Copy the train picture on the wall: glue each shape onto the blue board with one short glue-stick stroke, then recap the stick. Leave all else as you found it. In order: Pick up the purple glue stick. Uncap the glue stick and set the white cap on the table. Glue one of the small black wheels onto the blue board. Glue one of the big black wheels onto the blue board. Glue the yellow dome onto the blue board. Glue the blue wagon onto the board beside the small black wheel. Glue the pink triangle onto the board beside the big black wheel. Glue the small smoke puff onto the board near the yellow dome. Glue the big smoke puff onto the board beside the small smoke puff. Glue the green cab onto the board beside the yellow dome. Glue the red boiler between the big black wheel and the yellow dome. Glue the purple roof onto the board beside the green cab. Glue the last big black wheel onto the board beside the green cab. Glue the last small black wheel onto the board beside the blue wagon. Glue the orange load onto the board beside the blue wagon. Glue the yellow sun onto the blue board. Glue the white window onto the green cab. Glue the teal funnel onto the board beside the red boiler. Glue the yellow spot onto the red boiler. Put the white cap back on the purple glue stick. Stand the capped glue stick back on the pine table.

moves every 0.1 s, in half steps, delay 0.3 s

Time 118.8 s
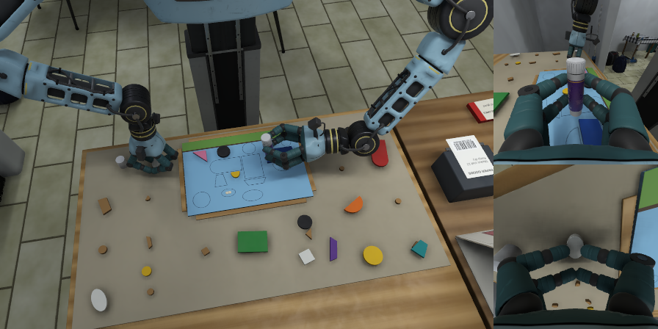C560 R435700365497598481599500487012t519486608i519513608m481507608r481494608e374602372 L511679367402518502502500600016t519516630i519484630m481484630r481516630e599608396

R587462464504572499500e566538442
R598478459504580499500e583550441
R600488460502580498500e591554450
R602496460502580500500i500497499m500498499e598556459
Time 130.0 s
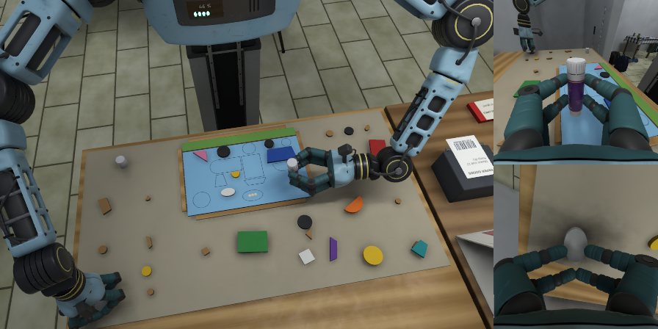C560 R418700279511598485583500556019t519483608i519518608m481506608r481493608e390612353 L525679349401517502502500600016t518516630i519484630m481484630r481516630e602611393

R586458569502468502500m500498499
R606472584502460502500t500502499i500497499r500503499
R618486594502456502500
R622494597504454501500e514504488
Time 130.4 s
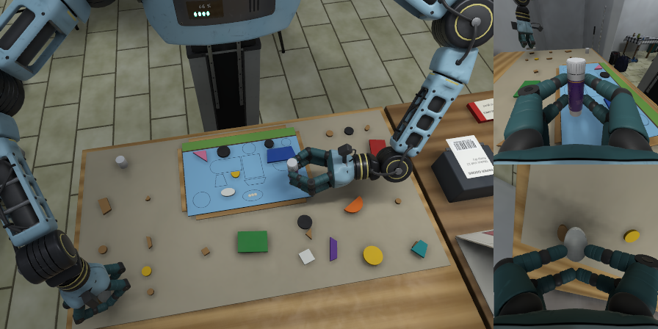C560 R424692283511598485578500562019t519483608i519518608m481506608r481493608e386609354 L525679349401517502502500600016t518516630i519484630m481484630r481516630e602612393

R624498599504452501500m500497499e523506482
R624500597504452501500e532508477
R620500595502454500500e539512474
R617500592502456498500
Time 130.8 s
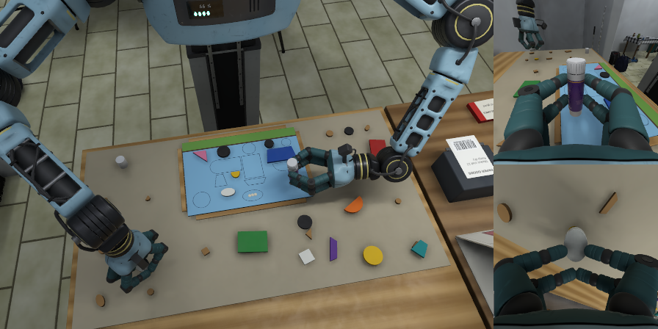C560 R444690299513599489560501580019t519483608i519518609m481507608r481494608e385608355 L525679349401517502502500600016t518516630i519484630m481484630r481516630e602612393

R614500594502456498500
R616500594502456498500
R620500597500454498500
R622502597501454496500
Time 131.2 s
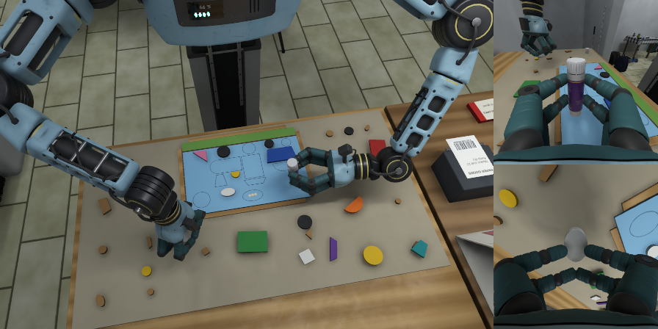C560 R466690315515599494535501594019t519483608i519518609m481506609r481494609e391610351 L525679349401517502502500600016t518516630i519484630m481484630r481516630e602612393

R620510595501454496500
R617520592501456496500e598526482
R597526577501462496500
R572524558501472496500
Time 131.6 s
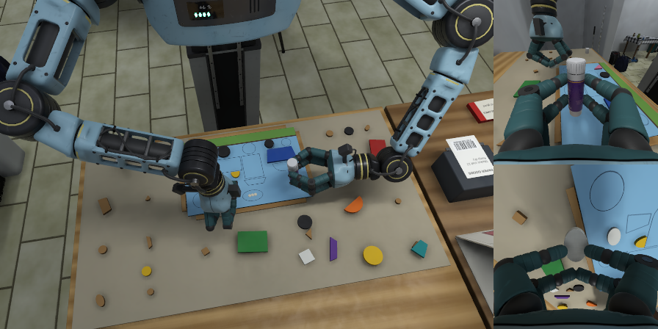C560 R487690332517599499508500600019t519483608i519518609m481506609r481494609e403615346 L525679349401517502502500600016t518516630i519484630m481484630r481516630e602612393

R539516535501484496500
R516508517
hold
hold
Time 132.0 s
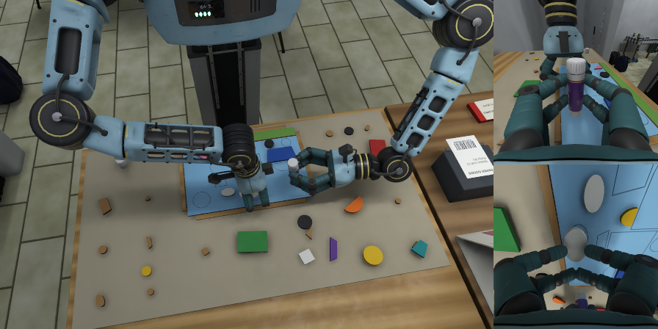C560 R504695345518598503486499599019t519483608i519518609m481506609r481494609e419619343 L525679349401517502502500600016t518516630i519484630m481484630r481516630e602612393

hold
hold
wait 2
R494498499
hold
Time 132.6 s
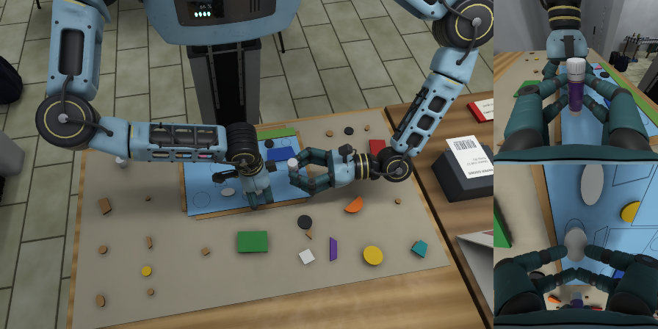C560 R505695346519598504484499599019t519483608i519518609m481506609r481494609e421620343 L525679349401517502502500600016t518516630i519484630m481484630r481516630e602612393

hold
hold
R498508500
R496516499498500500500
R496522499
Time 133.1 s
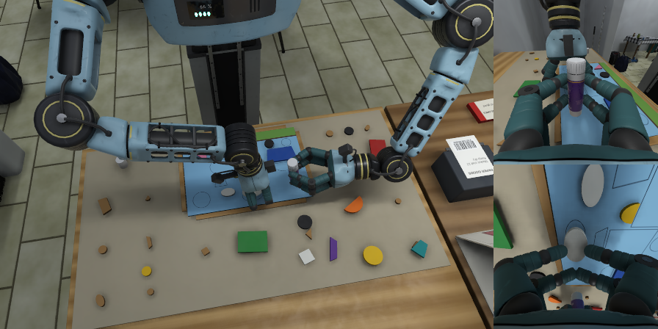C560 R505695346519598504484499599019t519483608i519518609m481506609r481494609e421620343 L525679349401517502502500600016t518516630i519484630m481484630r481516630e602612393

R496520501
R498518502
R498514502
R500510502
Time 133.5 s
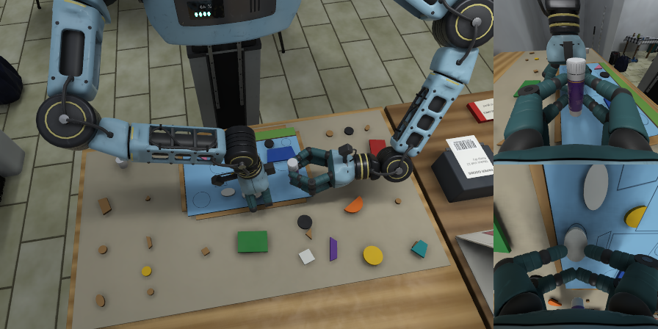C560 R504698345519598503484500599019t519483608i519518609m481506609r481494609e421621344 L525679349401517502502500600016t518516630i519484630m481484630r481516630e602612393

R500508502
hold
R498504502
hold
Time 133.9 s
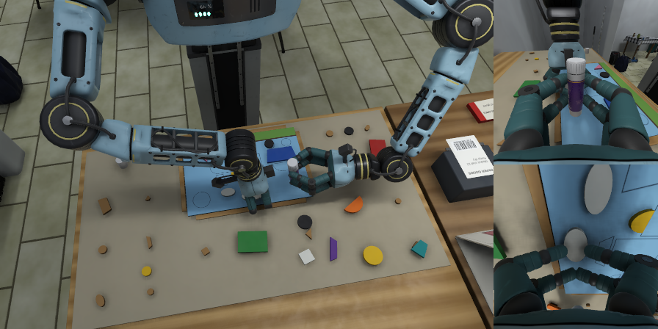C560 R504701345519598503484500599019t519483608i519518609m481506609r481494609e421622345 L525679349401517502502500600016t518516630i519484630m481484630r481516630e602612393

hold
R498500502t500501500i500498499m500499499r500501499
R498498502t500500501i500500501m500499500r500499500
R498496502t500498500i500502500m500502500r500498500
R498494502t500495500i500505500m500505500r500496500
R492482501t500494500i500505500m500512500r500489500
R484470499t500499500i500501500m500512500r500488500
